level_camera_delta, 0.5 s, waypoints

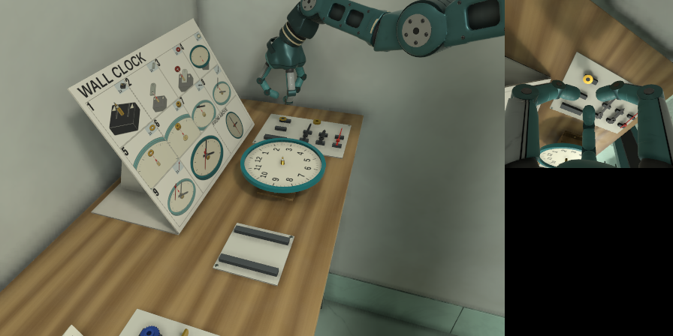R 75 425 894, 0 100 -1, 94 -1 -33, 25, tips 0 -22 136, 17 10 136, -17 10 136. Base. Camera 1354, -1 58 81, 100 2 0

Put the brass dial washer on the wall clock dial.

R500530500500500500499t500502500i500500500m500500500 B500500500
